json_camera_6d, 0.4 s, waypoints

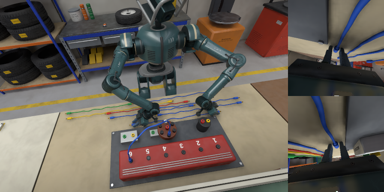R -68 196 911, -65 56 52, 12 75 -65, 23. L 520 111 925, 75 36 55, -12 -75 65, 23. Base. Camera 832, -8 -64 -76
{"right": {"position": [-0.068, 0.196, 0.911], "rotation": [0.754, 0.354, 0.553, 0.124, 0.750, -0.649], "gripper": 0.023}, "left": {"position": [0.520, 0.111, 0.925], "rotation": [-0.646, 0.558, 0.520, -0.123, -0.749, 0.651], "gripper": 0.023}, "base": [0.000, 0.000, 0.000]}

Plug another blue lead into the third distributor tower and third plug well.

{"right": {"position": [-0.069, 0.197, 0.910], "rotation": [0.754, 0.354, 0.553, 0.124, 0.750, -0.650], "gripper": 0.000}, "left": {"position": [0.520, 0.111, 0.925], "rotation": [-0.647, 0.558, 0.519, -0.123, -0.749, 0.651], "gripper": 0.000}, "base": [0.000, 0.000, 0.000]}
